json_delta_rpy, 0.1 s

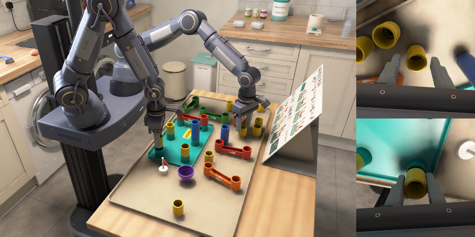R 345 -109 75, 0 0 -100, 30 -96 0, 33. L 620 132 56, 0 0 -100, -49 -87 1, 49. Base. Camera 772 -901 761, -33 77 -55, 92 39 -2

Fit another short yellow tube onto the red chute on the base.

{"right": {"position": {"x": -0.3, "y": -0.1, "z": -4.4}, "grip": 0.00}, "left": {"position": {"x": -0.4, "y": -0.2, "z": -6.1}, "rotation": {"roll": 0.0, "pitch": 0.1, "yaw": 0.0}, "grip": 0.08}}
